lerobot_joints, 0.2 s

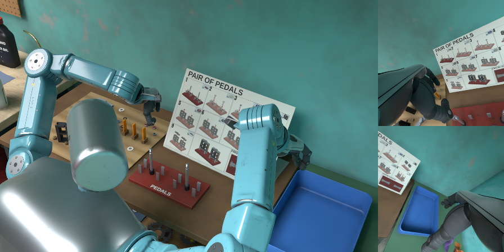R joints 26 134 26 106 120 -80 44, 422 -340 361, 0 0 -100, 97 -26 0, 96, tips 15 -12 123, 21 106 124, 4 106 125. L joints 146 36 -96 119 87 -96 114, 493 137 248, 16 -15 -98, -85 -52 -6, 24, tips 16 -19 107, 16 -74 107, 6 -44 74. Torso joints 187. Base. Camera -293 -671 1067, 61 52 -60, 66 -75 1
{"right_j1.pos": 26.0, "right_j2.pos": 134.3, "right_j3.pos": 25.9, "right_j4.pos": 106.1, "right_j5.pos": 119.9, "right_j6.pos": -79.9, "right_j7.pos": 44.3, "right_grip.pos": 100, "right_thumb_x.pos": 15.0, "right_thumb_y.pos": -12.1, "right_thumb_z.pos": 123.1, "right_index_x.pos": 21.2, "right_index_y.pos": 105.6, "right_index_z.pos": 124.2, "right_middle_x.pos": 4.0, "right_middle_y.pos": 106.3, "right_middle_z.pos": 125.3, "left_j1.pos": 145.8, "left_j2.pos": 36.3, "left_j3.pos": -95.6, "left_j4.pos": 119.0, "left_j5.pos": 87.1, "left_j6.pos": -96.2, "left_j7.pos": 113.9, "left_grip.pos": 25, "left_thumb_x.pos": 15.8, "left_thumb_y.pos": -19.3, "left_thumb_z.pos": 107.1, "left_index_x.pos": 16.5, "left_index_y.pos": -73.5, "left_index_z.pos": 107.4, "left_middle_x.pos": 6.1, "left_middle_y.pos": -43.9, "left_middle_z.pos": 74.1, "t1.pos": 187.2, "forward.pos": 0.0, "left.pos": 0.0, "turn_left.pos": 0.0}

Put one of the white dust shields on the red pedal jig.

{"right_j1.pos": 25.9, "right_j2.pos": 134.4, "right_j3.pos": 25.9, "right_j4.pos": 106.1, "right_j5.pos": 119.9, "right_j6.pos": -79.8, "right_j7.pos": 44.3, "right_grip.pos": 100, "right_thumb_x.pos": 15.0, "right_thumb_y.pos": -12.0, "right_thumb_z.pos": 123.1, "right_index_x.pos": 21.2, "right_index_y.pos": 105.6, "right_index_z.pos": 124.3, "right_middle_x.pos": 4.0, "right_middle_y.pos": 106.3, "right_middle_z.pos": 125.3, "left_j1.pos": 144.6, "left_j2.pos": 43.1, "left_j3.pos": -100.3, "left_j4.pos": 126.3, "left_j5.pos": 82.5, "left_j6.pos": -96.1, "left_j7.pos": 122.2, "left_grip.pos": 25, "left_thumb_x.pos": 16.3, "left_thumb_y.pos": -20.0, "left_thumb_z.pos": 106.2, "left_index_x.pos": 16.4, "left_index_y.pos": -72.5, "left_index_z.pos": 107.7, "left_middle_x.pos": 6.1, "left_middle_y.pos": -42.9, "left_middle_z.pos": 74.1, "t1.pos": 187.2, "forward.pos": 0.0, "left.pos": 0.0, "turn_left.pos": 0.0}
